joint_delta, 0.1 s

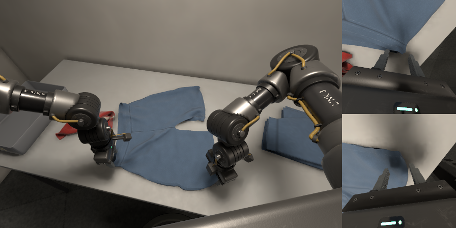R joints 82 25 -123 137 -69 -32 97, 294 -211 60, 0 0 -100, -98 -20 0, 55. L joints 90 20 -124 112 -58 -12 -100, 429 172 59, 0 1 -100, -99 15 0, 51. Torso joints 803. Base. Head -10 52. Camera 124 -12 692, 61 -11 -79, -17 -98 0

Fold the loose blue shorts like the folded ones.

R475483497480503482500500 L480489495489507484500500 B500500500
